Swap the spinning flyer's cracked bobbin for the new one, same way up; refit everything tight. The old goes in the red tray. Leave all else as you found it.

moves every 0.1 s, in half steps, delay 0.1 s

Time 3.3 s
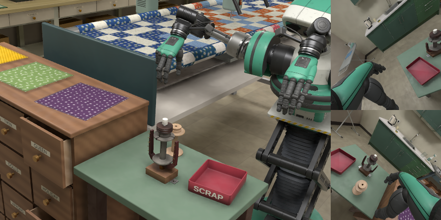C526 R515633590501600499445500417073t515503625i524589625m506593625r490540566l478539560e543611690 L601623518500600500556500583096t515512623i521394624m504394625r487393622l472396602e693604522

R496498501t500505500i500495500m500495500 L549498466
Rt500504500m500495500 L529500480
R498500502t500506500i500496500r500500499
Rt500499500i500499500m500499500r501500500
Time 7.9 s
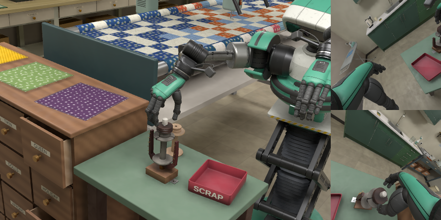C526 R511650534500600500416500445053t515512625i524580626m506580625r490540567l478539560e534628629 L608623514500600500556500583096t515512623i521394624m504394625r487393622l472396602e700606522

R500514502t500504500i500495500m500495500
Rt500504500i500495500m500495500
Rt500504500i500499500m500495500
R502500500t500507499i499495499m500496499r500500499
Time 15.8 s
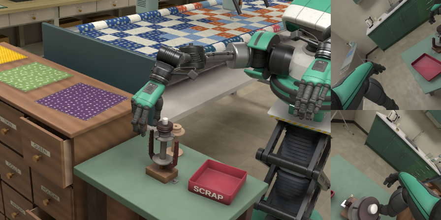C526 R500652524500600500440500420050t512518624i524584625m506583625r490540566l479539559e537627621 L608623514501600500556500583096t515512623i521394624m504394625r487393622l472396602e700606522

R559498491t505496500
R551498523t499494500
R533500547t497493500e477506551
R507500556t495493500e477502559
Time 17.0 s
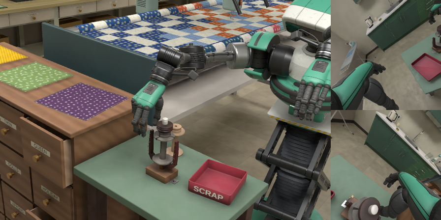C526 R500652524500600500440500420055t507514623i524584625m506583625r490540566l479539559e537627622 L608623514500600500556500583096t515512623i521394624m504394625r487393622l472396602e700606522

R563498488t510495501
R557500522t507491501
R536500548t503489500e478506553
R505500560t499492500
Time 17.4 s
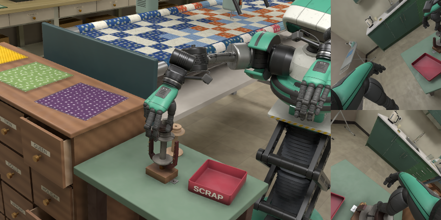C526 R511652523499600500440500420054t519514625i524584625m506583625r490540566l479539559e535628626 L609623513500600500556500583096t515512623i521394624m504394625r487393622l472396602e700606522

R476500557t496494500
R476500545t494498500
R501492528t495502500
R521486514t497503500
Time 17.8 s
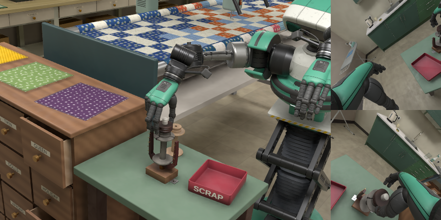C526 R509652533500600500440500420063t517506624i524584625m506583625r490540566l479539559e532629634 L608623514500600500556500583096t515512623i521394624m504394625r487393622l472396602e700606522

R519478504t499504500
R507478503t500506500i500494500m500495500
R500484500t500510500i500489500m500489500
R498492500t500512500i500488500m500488500
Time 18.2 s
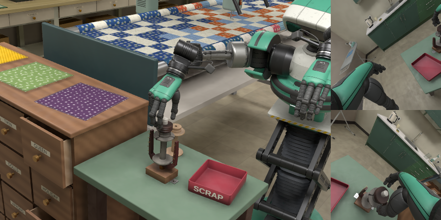C526 R512648534500600500440500420055t515510624i524581625m506581625r490540566l479539559e532627634 L608623513500600500556500583096t515512623i521394624m504394625r487393622l472396602e700606522

Rt500511500i500488500m500488500
Rt500510500i500495500m500495500
Rt500509500i500495500m500495500
Rt500503499
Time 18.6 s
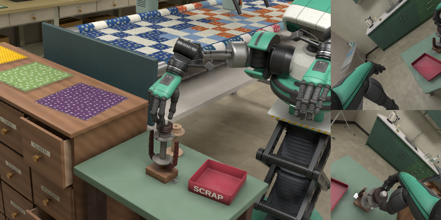C526 R512647534500600500440500420030t515523625i524568625m506569625r490540566l479539559e532627634 L608623513500600500556500583096t515512623i521394624m504394625r487393622l472396602e700606522

Rt501516496i499489498m500490497r500500498l500501499
Rt500502500i500498500m500498500r500500501l500500501
Rt501512497i499495498m500495498r500500499l500500499
Rt499495502i500504501m500503502r500500501l500500501
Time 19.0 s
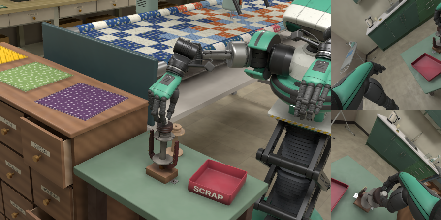C526 R512647534500600500440500420015t515532623i524562625m506563624r490540566l478539559e532627634 L608623514500600500556500583096t515512623i521394624m504394625r487393622l472396602e700606522

Rt500497501i500499501m500499501
Rt499494501m500498501
Ri500496500m500496500
Rt500498500i500494500m500495500
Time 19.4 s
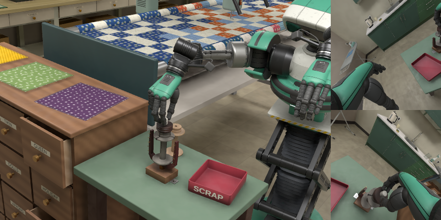C526 R512647534500600500440500420017t515529624i524562626m506561625r490540566l478539560e532627634 L608623513500600500556500583096t515512623i521394624m504394625r487393622l472396602e700606522

Ri500494500m500496501
Ri500495500m500495500
Rt500502500i500498499m500499499
Rt501507499i499497498m500498498r500500498l501500498
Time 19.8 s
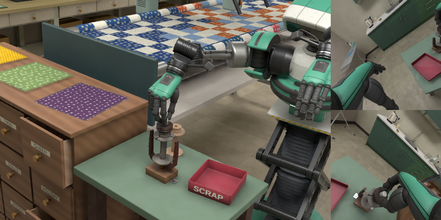C526 R512647534500600500440500420015t515528624i524558626m506558626r490540566l478539560e533627634 L608623513500600500556500583096t515512623i521394624m504394625r487393622l472396602e700606522

R502500502t501509498i499496498m500498498r500500497
Rl501501497
Ri499495499m500496499r500500497l501500497
Rt500504499r500500497
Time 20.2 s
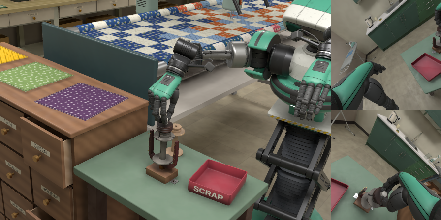C526 R512647534500600500440500420010t515532623i524557625m507558625r490540563l479540557e533627634 L608623513500600500556500583096t515512623i521394624m504394625r487393622l472396602e700606522

Rt500502500i499496499m499497499r500500497l500500498
Rt500503500r500500497l500500498
Rt500504499r500501498
Rt500506499m500497499r500501498l500501498
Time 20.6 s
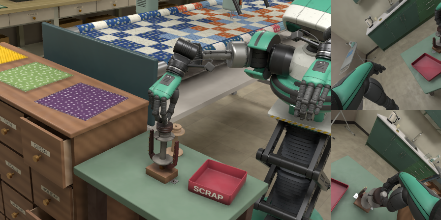C526 R512647534500600500440500420010t515532624i524557626m506557625r490540560l479540554e533627634 L608623513500600500556500583096t515512623i521394624m504394625r487393622l472396602e700606522

Ri499495498r500501498
R500500500l500501498
Rr499501498
Rl500501499
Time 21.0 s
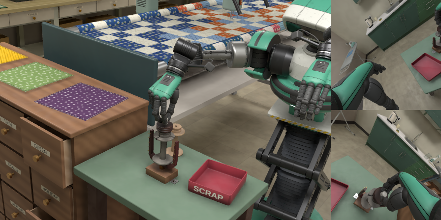C526 R512647534500600500440500420010t515532624i524556625m506557625r490541557l479541552e533627634 L608623513500600500556500583096t515512623i521394624m504394625r487393622l472396602e700606522

Rt500503499i500497499m500498499r499501499
R500500500r500501500
Rr500501501l500500501
R500496500
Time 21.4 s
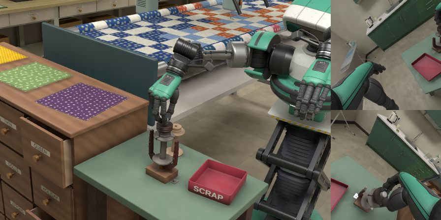C526 R512647534500600500440500420010t515531624i524556625m506557625r490542557l478542552e533627634 L608623514500600500556500583096t515512623i521394624m504394625r487393622l472396602e700606522

R500484500
R498472502
R494470509t500506498i499497499m500497499
R488480521
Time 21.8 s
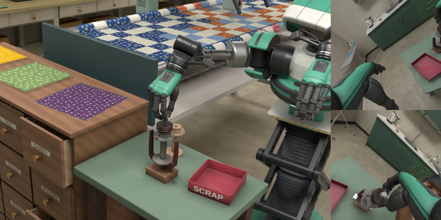C526 R511643534500600500440500420010t515531624i524556625m506556625r490543558l478541553e533626633 L608623513500600500556500583096t515512623i521394624m504394625r487393622l472396602e700606522

R470498544
R455520564e486506566
R445544576e487516580
R447564575
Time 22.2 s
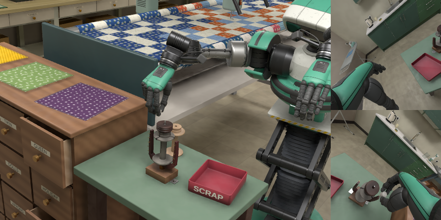C526 R503647545500600500440500420010t515531624i524556625m506556625r490543558l478541553e531627644 L608623513500600500556500583096t515512623i521394624m504394625r487393622l472396602e700606522

R457582563
R465596551
R476606535
R482612524
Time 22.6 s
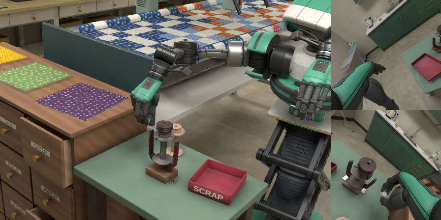C526 R496665556500600500440500420010t515531624i524556625m506556625r490543558l478541553e530633657 L608623514500600500556500583096t515512623i521394624m504394625r487393622l472396602e700606522

R490614514
R494610509
R497594505e504518509
R498576500e502512502
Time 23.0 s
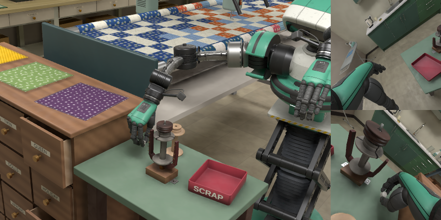C526 R494687558500600500440500420010t515531624i524556625m506556625r490543558l478541553e531639660 L608623514500600500556500583096t515512623i521394624m504394625r487393622l472396602e700606522

R500552500
R502534500
R502514500
R502504500
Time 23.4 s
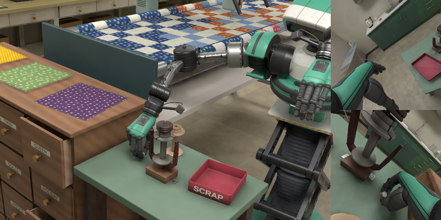C526 R494695558500600500440500420010t515532624i524556625m506556625r490543558l478541553e531640660 L608623514500600500556500583096t515512623i521394624m504394625r487393622l472396602e700606522

Rt501505499i499496499r500499501
hold
hold
R500500502t500503500i500498500m500499500
R500496502t500501500i500501500m500500501r500501499
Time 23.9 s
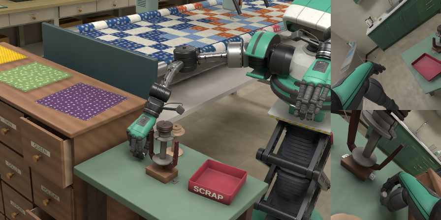C526 R494695558500600500440500420010t515531624i524556625m506556625r490542559l478541553e531640660 L608623514500600500556500583096t515512623i521394624m504394625r487393622l472396602e700606522

Rt500499500m500501500
R502498502t500498499i500502499m500502499
Rt500498499i500502499m500502499
Rt500497500i500503500m500503500
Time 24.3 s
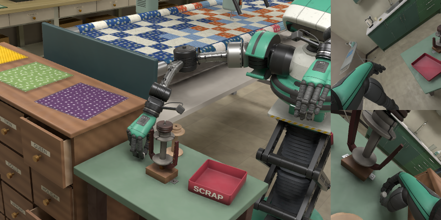C526 R495695559500600500440500420013t515530624i524558625m506558625r490542558l478541553e531640660 L608623513500600500556500583096t515512623i521394624m504394625r487393622l472396602e700606522

R500498502t500498500i500504500m500504500r500500501l500500501
Rt500499501i500505501m500505501r500500503l501498503
Rt500501500i500504500m500504500r500498506l500499503
Rt501501500
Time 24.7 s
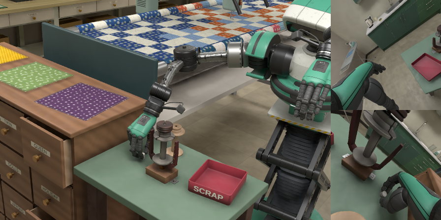C526 R495694559500600500440500420020t514528624i524563625m506563625r490542560l478540554e531640661 L608623514500600500556500583096t515512623i521394624m504394625r487393622l472396602e700606522

Rt501501500r500499504l500500502
R500488500t500495500i500506500m500506500
R500468500t500489500i500512500m500512500r500500502
R497442496t500484500i500516500m500516500l500500502
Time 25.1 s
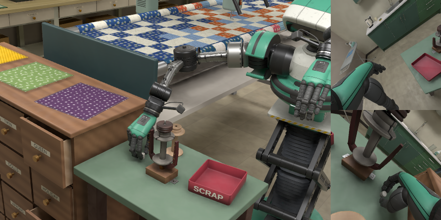C526 R495693559500600500440500420025t515526624i524567625m506567625r490541564l478540557e531639661 L608623513500600500556500583096t515512623i521394624m504394625r487393622l472396602e700606522

R492422491t500485500i500515500m500515500
R491412483
R490408478l501500501
R495408472
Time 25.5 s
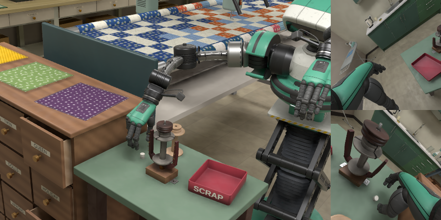C526 R493678556500600500440500420058t515510624i524583625m506583625r490540566l478540559e531636657 L608623514500600500556500583096t515512623i521394624m504394625r487393622l472396602e700606522

R500408467e496472456
R509412462l500499501
R516416458
R530422454
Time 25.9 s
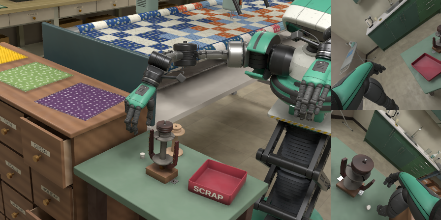C526 R493660550500600500440500420059t515509624i524584625m506584625r490540566l479539559e530631648 L608623514500600500556500583096t515512623i521394624m504394625r487393622l472396602e700606522

R542430451
R554444451
R562456452
R561472458
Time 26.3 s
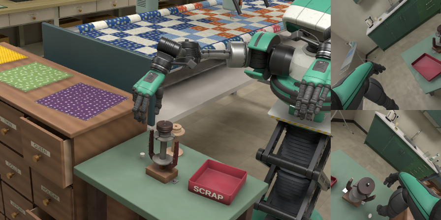C526 R502647540500600500440500420059t515509624i524584625m506584625r490540566l478539560e532627637 L608623514500600500556500583096t515512623i521394624m504394625r487393622l472396602e700606522

R551486468
R533506481t500506500i500495500m500495500
R517526493e500506502
R504536499t500506500i500495500e498508511
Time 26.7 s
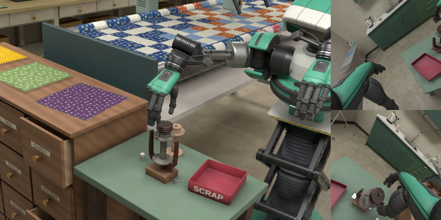C526 R511646534500600500440500420055t515512624i524582625m506582625r490540566l478539560e533627634 L608623513500600500556500583096t515512623i521394624m504394625r487393622l472396602e700606522

R500534502t500505500i500495500m500495500
R500526502i500495500m500495500
R500512500t500503500i500495500
Rt500500501i499500500m500500501
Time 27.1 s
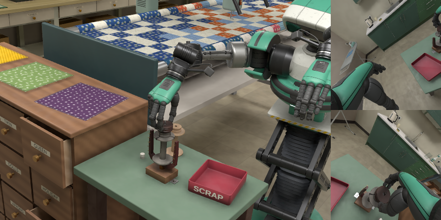C526 R512651534500600500440500420045t515516624i524576625m506577625r490540566l478539560e532628635 L608623514500600500556500583096t515512623i521394624m504394625r487393622l472396602e700606522

Rt501506500i499499500m500499500r500500499l501500499
Rt501512499i499496500m500496499r500500497l501500497
R500498500t501515498i500494499m500493498
R500484500t501513498i500493499r500500497
R500468500t501514497i500491499m500492498r500500497l501500497
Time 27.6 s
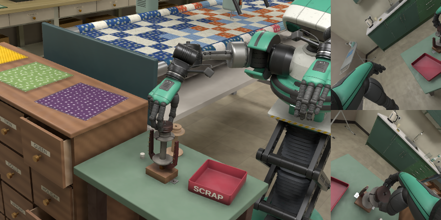C526 R512651534500600500440500420043t515518624i524576625m506576625r490540563l479539557e532628635 L608623514500600500556500583096t515512623i521394624m504394625r487393622l472396602e700606522

R500456500
R498454502i499492499r500500497
R488464512500496500500t501515498r500500497l500500498
R472478524500492500500
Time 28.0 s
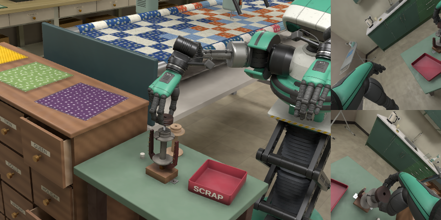C526 R511643534500600500440500420042t515518624i524575626m507576625r490540560l479539555e533625634 L608623514500600500556500583096t515512623i521394624m504394625r487393622l472396602e700606522

R445498543500488500500
R425514553500484500500r500501498l500501498
R414542549500482500500
R417566536500480498500e495520527
